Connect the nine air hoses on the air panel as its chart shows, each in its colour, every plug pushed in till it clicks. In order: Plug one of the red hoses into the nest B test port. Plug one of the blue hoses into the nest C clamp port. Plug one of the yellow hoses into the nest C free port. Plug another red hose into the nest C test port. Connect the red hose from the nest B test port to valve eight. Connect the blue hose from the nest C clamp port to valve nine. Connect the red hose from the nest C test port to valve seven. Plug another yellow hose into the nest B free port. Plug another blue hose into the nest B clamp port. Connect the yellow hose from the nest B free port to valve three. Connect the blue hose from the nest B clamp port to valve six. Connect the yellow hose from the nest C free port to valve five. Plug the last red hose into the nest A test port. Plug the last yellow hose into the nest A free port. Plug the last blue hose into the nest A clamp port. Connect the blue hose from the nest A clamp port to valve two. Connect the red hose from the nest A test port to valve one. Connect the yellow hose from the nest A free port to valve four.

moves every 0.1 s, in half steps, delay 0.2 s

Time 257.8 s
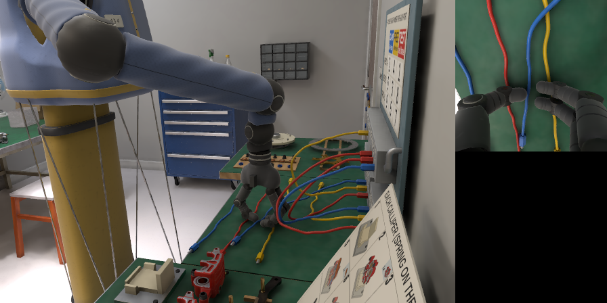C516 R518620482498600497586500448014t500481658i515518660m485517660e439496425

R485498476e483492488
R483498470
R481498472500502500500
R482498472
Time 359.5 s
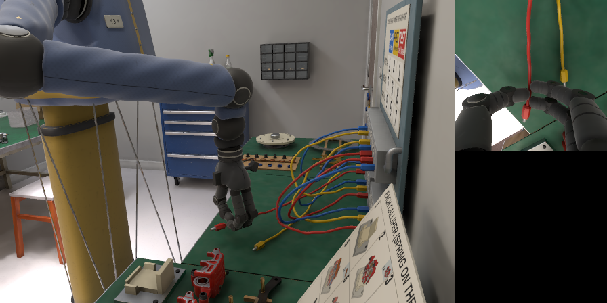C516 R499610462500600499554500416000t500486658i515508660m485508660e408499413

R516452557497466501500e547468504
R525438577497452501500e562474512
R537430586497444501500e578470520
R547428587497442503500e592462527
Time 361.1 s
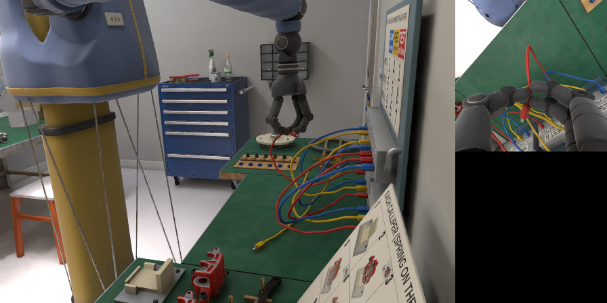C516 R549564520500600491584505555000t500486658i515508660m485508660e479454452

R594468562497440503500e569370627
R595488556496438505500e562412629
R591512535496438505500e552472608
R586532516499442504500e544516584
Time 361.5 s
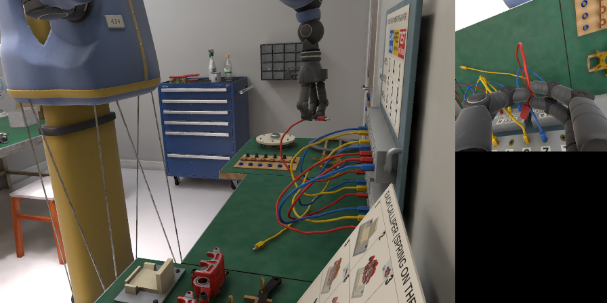C516 R570558533500599488551510586000t500486658i515508660m485508660e494430479

R561538501499456504500i500496498e530538551
R538530495499472502500e518534528
R523518496e510526514
R518506496499496497500e507518511
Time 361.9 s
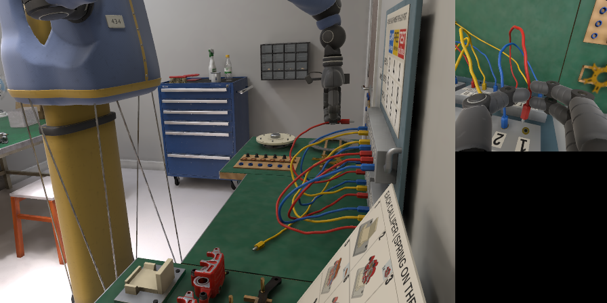C516 R584565534499599487519513597000t500486658i515507660m485508660e500433492

R511502500
R504500501
hold
hold
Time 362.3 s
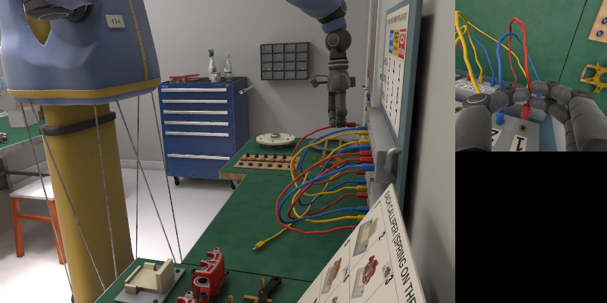C516 R587566533500599487517513598000t500486658i515507660m485508660e501435494

hold
hold
hold
hold
R506496500502496505500
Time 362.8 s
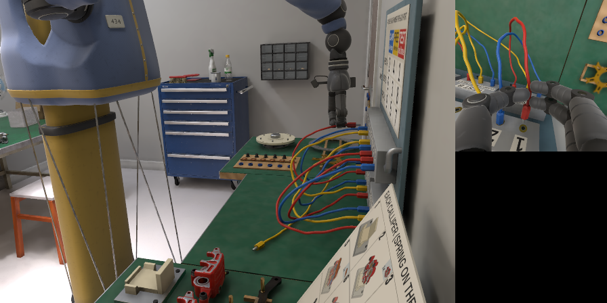C516 R587566533501599487518513598000t500486658i515507660m485508660e501435493

R514494497503492510500
R514494497502494507500
R511496500
R506496500
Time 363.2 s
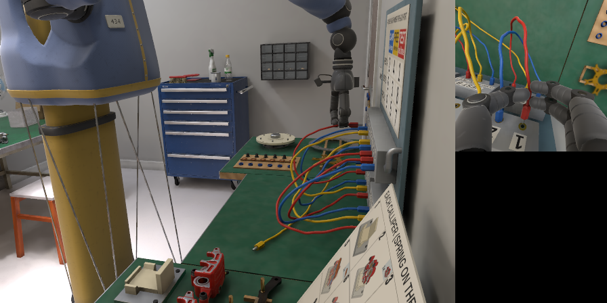C516 R589565532497599488513512598000t500486658i515507660m485508660e502436497

R506496500
R506496500
R504498499
R502498501
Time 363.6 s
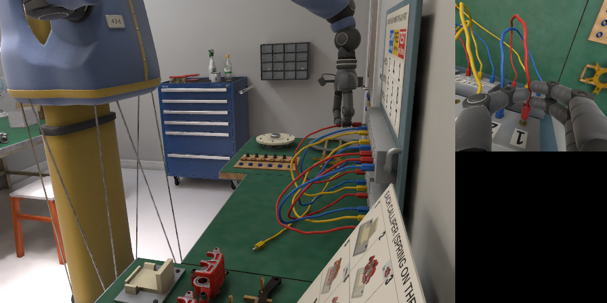C516 R591565532497599489513512598000t500486658i515507660m485508660e503437498

hold
hold
hold
R506498500
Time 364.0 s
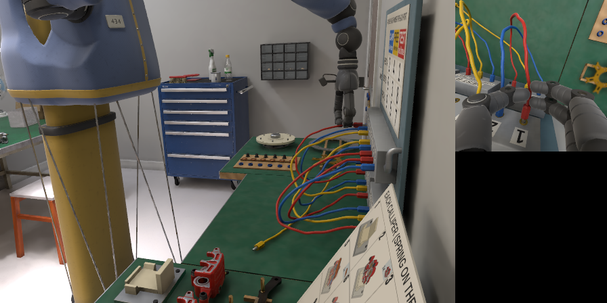C516 R591565532497599488513512598000t500486658i515507660m485508660e503437498

R515498499
R520500499
R520500497
R523500496
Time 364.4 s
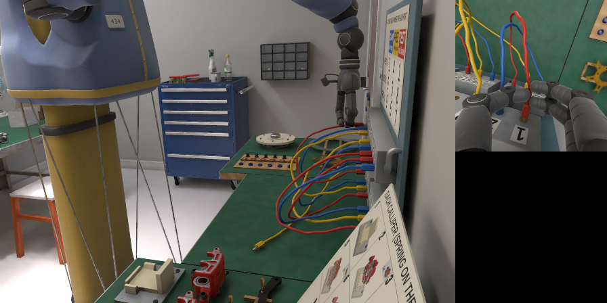C516 R594565531497599489513512598000t500486658i515507660m485508660e504438500

R523500496
R518500496500500500500t500504498m500496499
R515498495i500495497
hold
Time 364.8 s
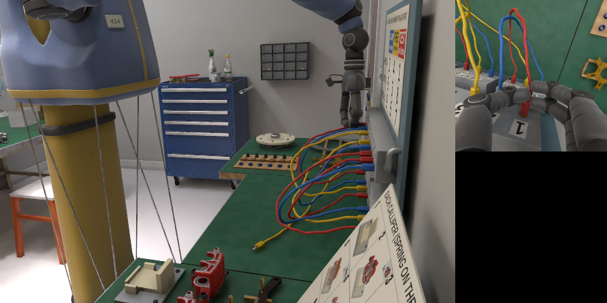C516 R597566531496599489513512598000t500488658i515508661m485508660e505440504

Rt500504498m500495498
hold
hold
R507498498
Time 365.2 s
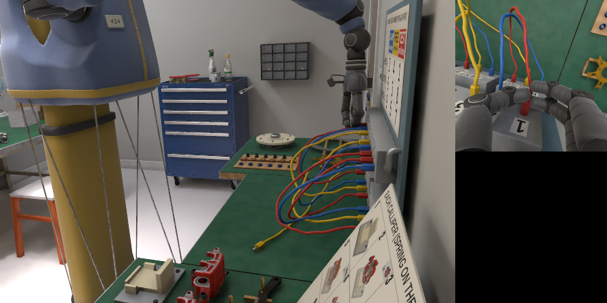C516 R597566531497599489513512598000t500488658i515508661m485509661e505440504

hold
R503498499
R497498501
R495498502
R495498502
R494498504
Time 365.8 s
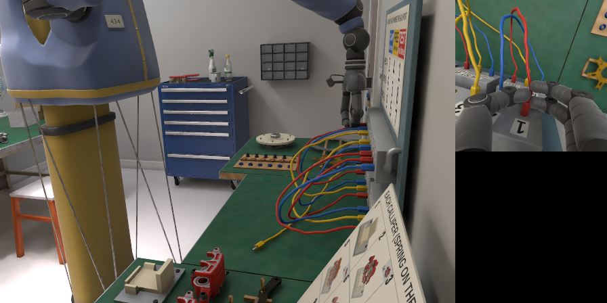C516 R596566531497599489513512598000t500488658i515508661m485508660e505440503

R492498505
R492498505
R494498506
R494498506
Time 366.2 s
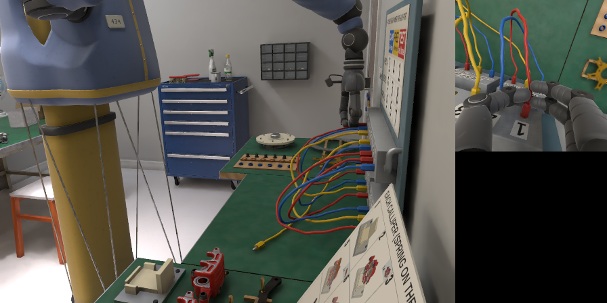C516 R596566531497599489513512598000t500488658i515508661m485508661e504439501

hold
hold
R498496506
R501494504t500502499i500498498m500497498
R498490506t500498500i500504499m500503499
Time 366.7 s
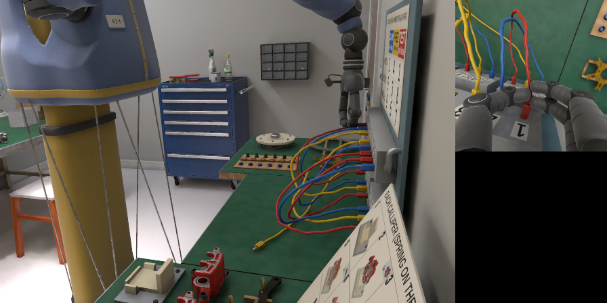C516 R595566531496599489513512598000t500488658i515507660m485508661e504439501

R495484507t500494501i500509500m500508499
R495476507i500510500m500509499
R491470507t500496500m500506500
R476456508499500497500i500503500m500503500
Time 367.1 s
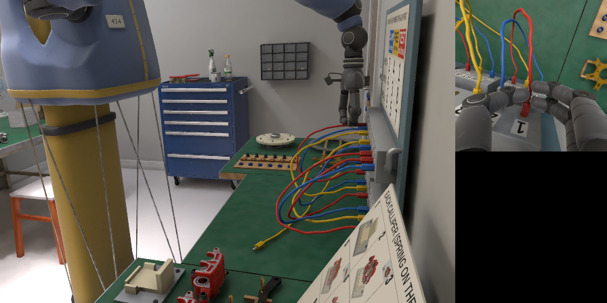C516 R595564532496599489513512598007t500484659i515513660m485513660e504437501

R458448504498500493500
R434462482498502489500
R415484465499504485500e445468393
R403504452501504481500
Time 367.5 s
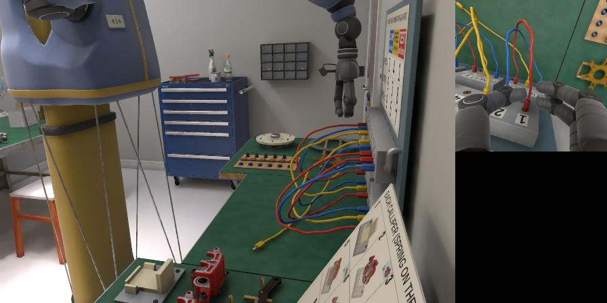C516 R589555532501599488514512598014t500481658i515517660m485517660e498428490

R395516443499504480500
R393530438498504482500e425504383
R395536438498502482500e426510394
R396542441500502483500e424524398
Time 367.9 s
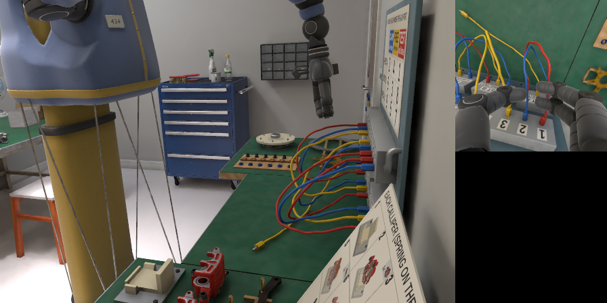C516 R569557520514598486518511598014t500481658i515517660m485518660e483425464

R397548439500504483500e421532401
R402552437499504480500e422538410
R404558437499502480500e417542412
R406560436500502483500
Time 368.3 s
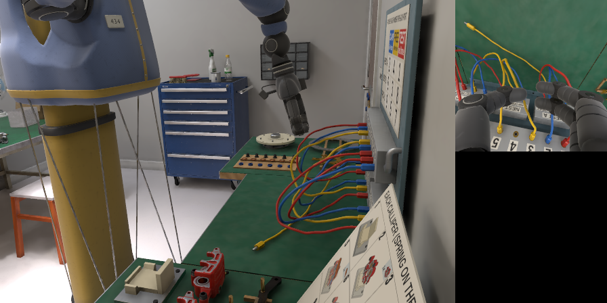C516 R547567506528595485522509597014t500481658i515517660m485518660e467430443

R411562434500504483500
R422568429499504480500e398570418
R432574424499504478500e388574421
R447578419499502478500e377580423
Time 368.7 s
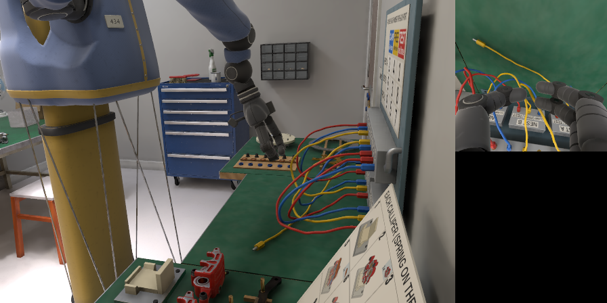C516 R528580491540590483525507597014t500481658i515517660m485518660e448442425

R461580414499502478500e371582434
R480576408499502478500e378578445
R500568406499502478500e397568460
R512548421501500481500e420556475
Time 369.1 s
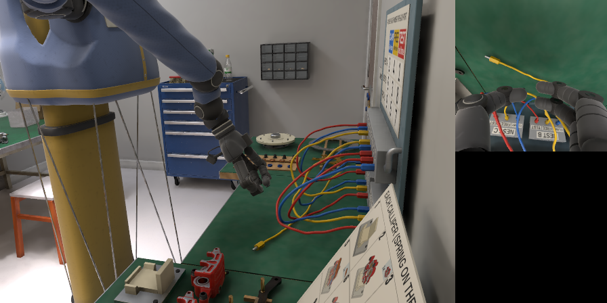C516 R518598473552583482528503596014t500481658i515517660m485518660e424457412

R517528447498500487500e437552481
R515510471499500491500e447548487
R510500489e464534493
Re476524496
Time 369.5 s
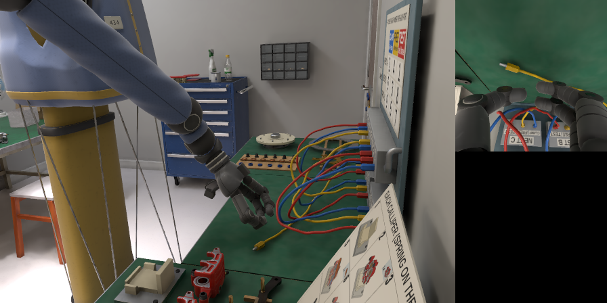C516 R521607458560578480530501595014t500481658i515517660m485518660e411468408

hold
R502496501
hold
hold
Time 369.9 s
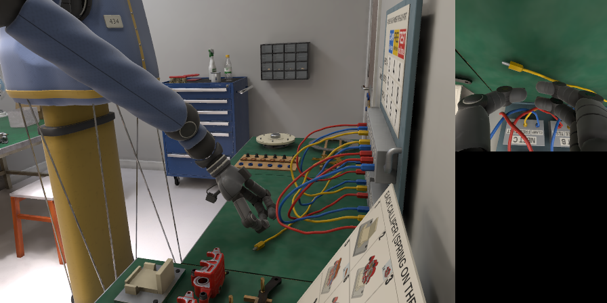C516 R521608457561577481530500596014t500481658i515517660m485518660e408471407

hold
hold
R501496504
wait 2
R499496502
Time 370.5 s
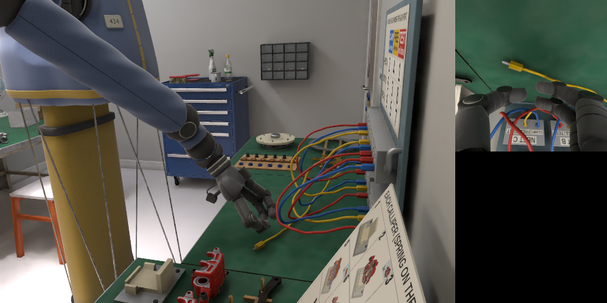C516 R522608457561577481529500596014t500481658i515517660m485518660e408471407

hold
R504498501
R531512492e505528504
R555526484e505556508
R550532486e501562509
R531526492e504542508
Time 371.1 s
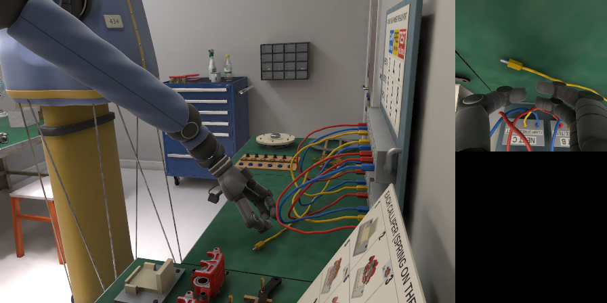C516 R526610456561577481529500596014t500481658i515517660m485518660e409476408

R513520498501500498500
R506514500
R501510503
R497506503
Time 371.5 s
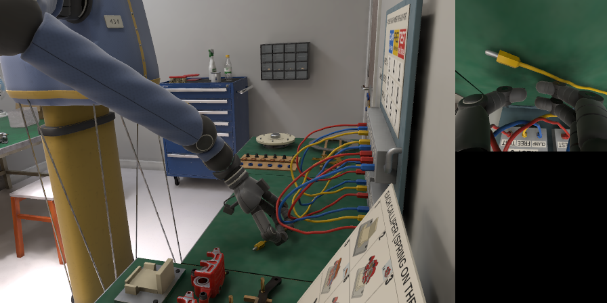C516 R532616453561577481530500596014t500481658i515517660m485518660e410482410

R492502504
R485500505
R473498509
R460498515
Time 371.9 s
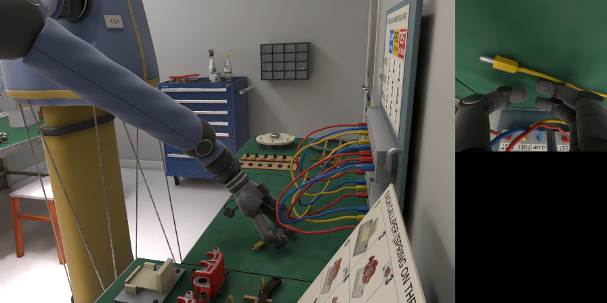C516 R532617454562576481530500596014t500481658i515517660m485518660e410483410

R455498518e477498494
R456498516
R456498516i500500501
R458498517
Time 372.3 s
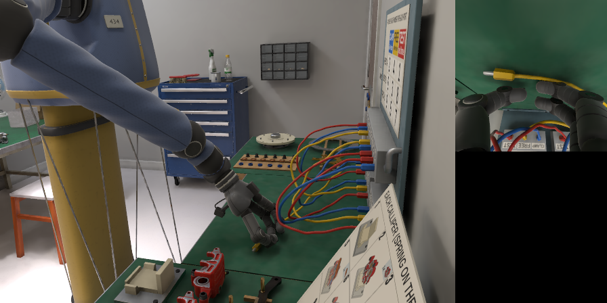C516 R524617456562576481530500595014t500481658i515518660m485518660e405483408

R465498513
R478500509i500498499
R487500506
Ri500497498
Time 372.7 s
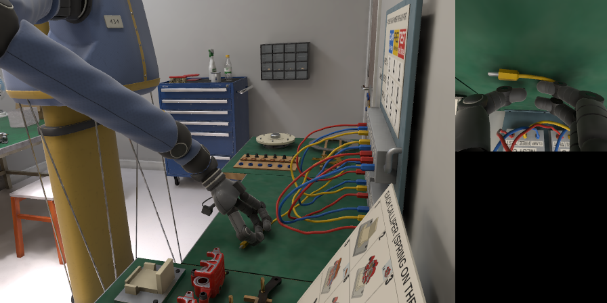C516 R517617458562576481530500595015t500481658i515519661m485518660e400483407

hold
hold
R495484502t500491500i500506498m500509500
R494466504501502503500t500490500i500509498m500510500e494476494
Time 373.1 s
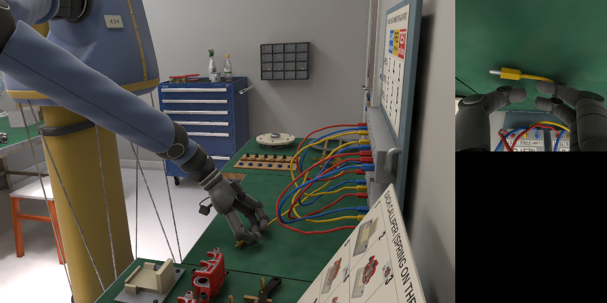C516 R516617459562576481530499595015t500481658i515519661m485518660e400484407

R494458504513516505500i500510499
R493460508527530508500i500505500
R486474510536542511500i500501501
R483484513538550512500e513490500
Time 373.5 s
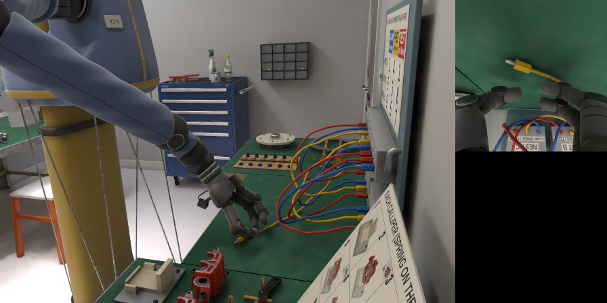C516 R515611459559579482537494593033t500472658i515528659m485527660e398479406

R480490514538554514500e519492501
R478490513537554516500e520494503
R476490513534556517500e522496504
R477490515532558516500e527498508
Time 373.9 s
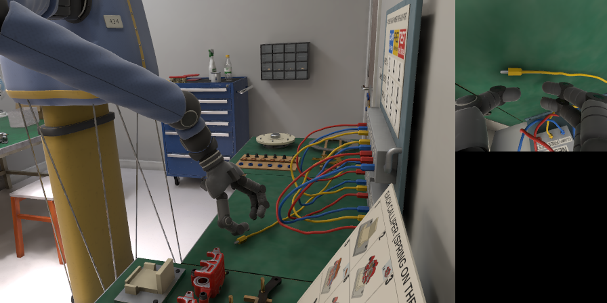C516 R510609461546588486568475569034t500471658i515528660m485527660e400478406

R479492516530558517500e530496507
R479494516527558518500
R480492514525560520500
R481494512522562521500
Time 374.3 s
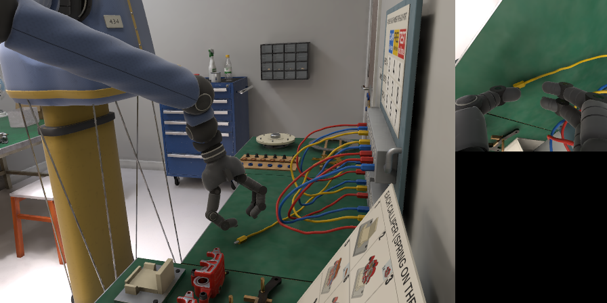C516 R505608464531595491592472528034t500471658i515528660m485527660e405477407

R484494513518562521500
R487494512515562523500e541500511
R491492507513560522500e540500513
R494492506510554519500e531500509
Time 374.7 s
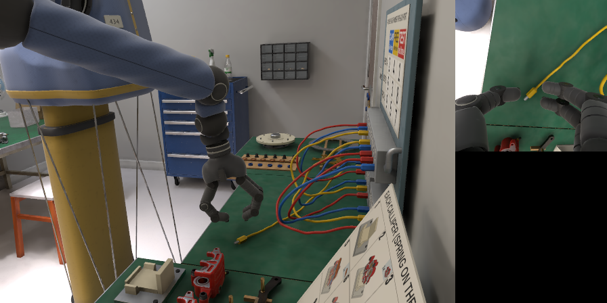C516 R501607466515599496597485481034t500471658i515528660m485528660e412478409

R494496504507540515500
R499496504503524510500
R499496504502512505500
hold
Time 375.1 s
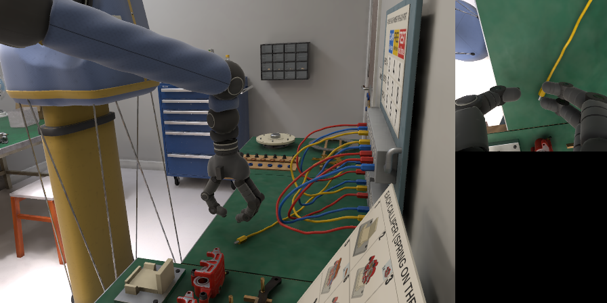C516 R499606467502600500585499448034t500471658i515528660m485528660e416479411

R499496502499500502500
hold
R499498502
hold
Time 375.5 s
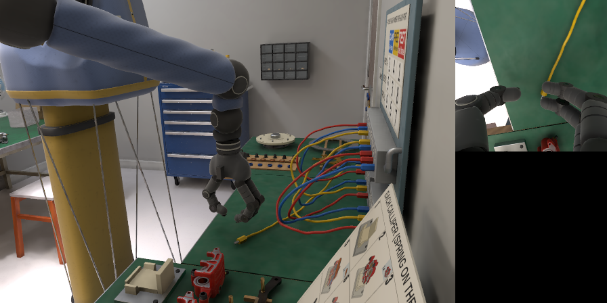C516 R499606467500600500584500445034t500471658i515528660m485528660e417479411

hold
hold
R507494498
R515490493
R524486485
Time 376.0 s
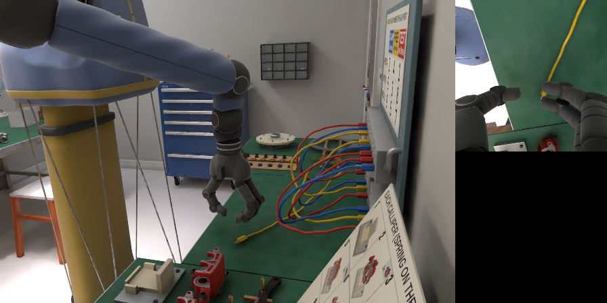C516 R499606467500600500584500445034t500471658i515528660m485527660e418479411

R530484483
R524486485
R515490493
R507494498
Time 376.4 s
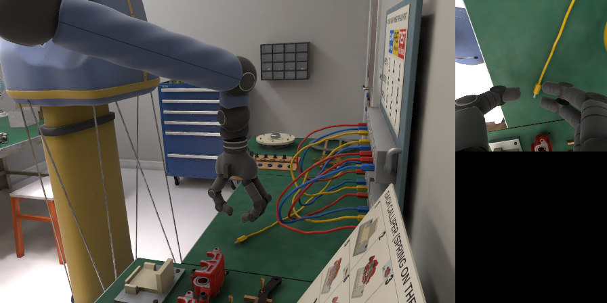C516 R505604463500600500584501445034t500471658i515528660m485528660e420477412

hold
hold
hold
R505506504496506499500t500506500i500492500m500492500
R510516508495514496500i500490500m500490500
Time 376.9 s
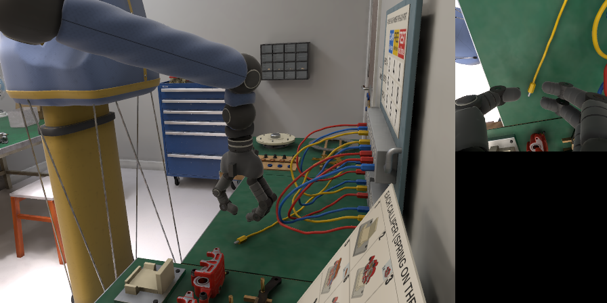C516 R506603462500600500584500445034t500471658i515528660m485528660e420477412

R513528511491522495500i500495500m500495500
R515536512489528494500t500502500i500496500m500496500e526526516
R519540513488528493500t500502500e530526517
R519540513490526492500t500503500e524526515
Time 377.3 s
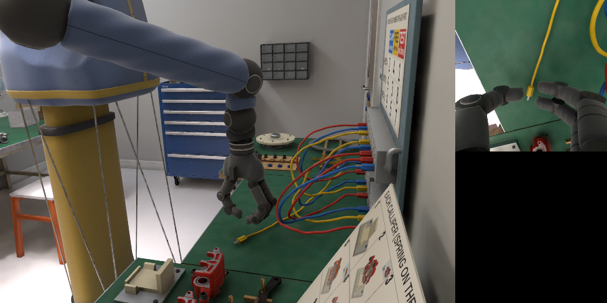C516 R508608463502600496577496436021t500477658i515520660m485520660e424481414

R509540510491518495500t500501500e517528512
R504532506495510496500t500502499i500497499m500497499
R502522505t500502500i500499500m500499500
R501512504t500503499i500498499m500498499
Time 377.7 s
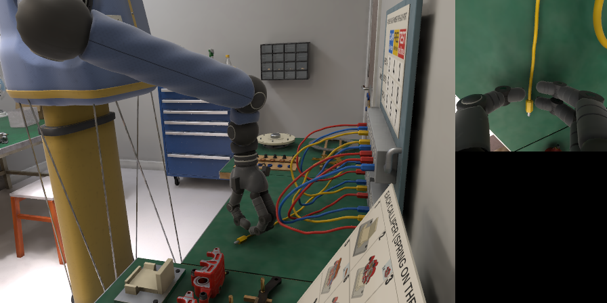C516 R512617465505599489565488425017t500479658i515518660m485518660e429487418

R499504502t500501500i500501500m500501500
Rt500501501
Rt500500502
hold
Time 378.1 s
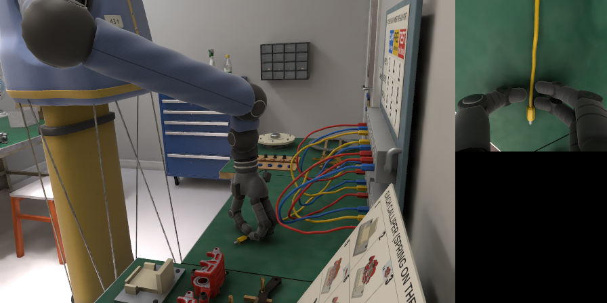C516 R512620465505599489564488424013t500481657i515517660m485517660e429488418

Rt500503501i500496500m500496500
Rt500504501
R500502500498502499500i500495500m500495500
Rt500503501i500495500m500495500
Rt500503501i500495500m500495500
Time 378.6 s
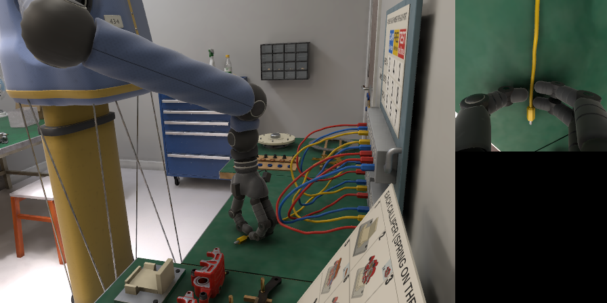C516 R512620465505599488564488424006t500485657i515514660m485513660e429488418

Ri500495500m500495500
Rt500503501i500495500m500495500
Rt500504501i500495500m500495500
Rt500499501i500494500m500494500
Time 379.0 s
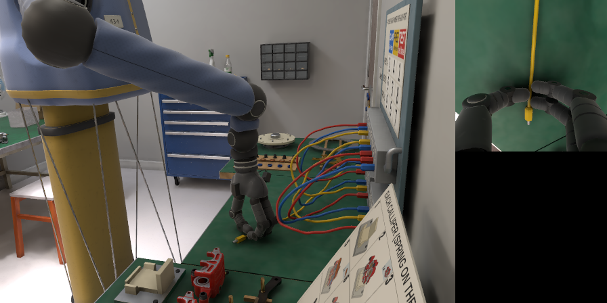C516 R512620465505599488563488424000t500486658i515509660m485509661e429488418

Rt500501500i500498499m500498499
Rt500504498i500497497m500496497
Rt500506498i500496497m500496497
Rt500507498i500495497m500495497
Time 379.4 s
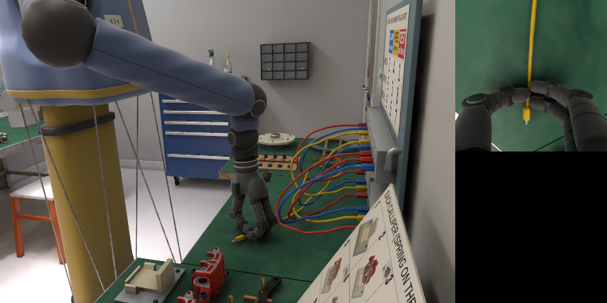C516 R512620465505599488563488424000t500486658i515507661m485507661e429488418

Rt500506498
hold
hold
hold
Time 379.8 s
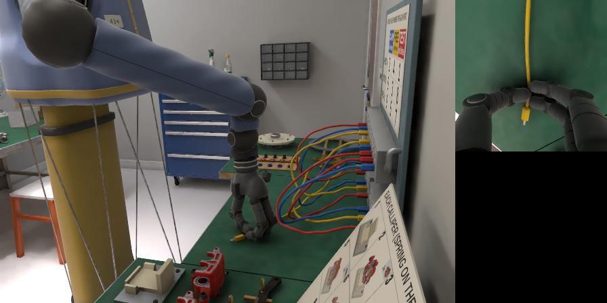C516 R512620465505599488563488424000t500486658i515507660m485507661e429488418

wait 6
R498498499500500500500
R496494501
R490486503504498501500
R483478506506498502500
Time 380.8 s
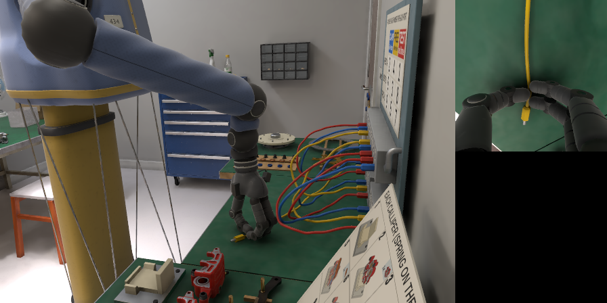C516 R512620465505599489563488424000t500487658i515507660m485507661e429488418

R478470509508500503500
R475468510509500503500
R478468509509500505500
R478470507509500505500
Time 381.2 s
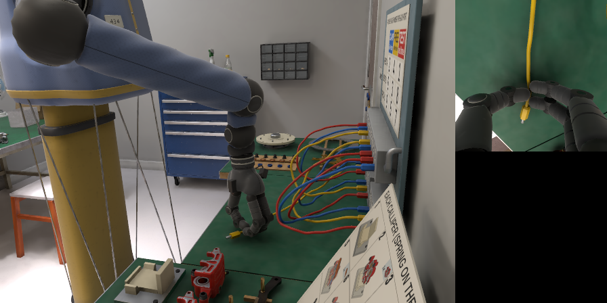C516 R508615466504600493564492423000t500487659i515507660m485507661e424485415

R483476506507500505500
R485482505506500502500
hold
hold
